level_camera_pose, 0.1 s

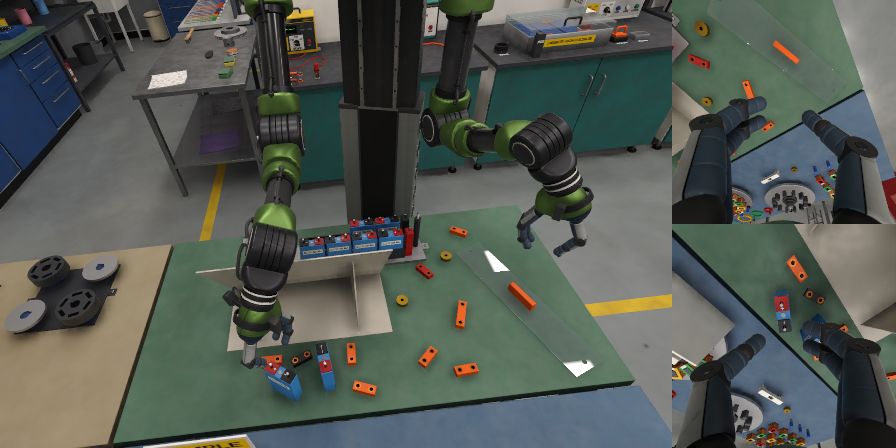R -177 670 364, 0 100 1, 51 0 86, 41, tips 0 -29 146, 12 28 147, -12 28 147. L 388 593 533, 0 100 0, 82 0 -57, 39, tips 0 29 145, 12 -27 147, -12 -27 147. Base. Camera 859, -5 69 73, 100 7 0
R456667341500600501551500586041t500500500i500500500m500500500 L597648383500600500582500443039t500500500i500500500m500500500 B500500500

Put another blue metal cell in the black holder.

R456679341500600500551500586041i500499500 Li500499500
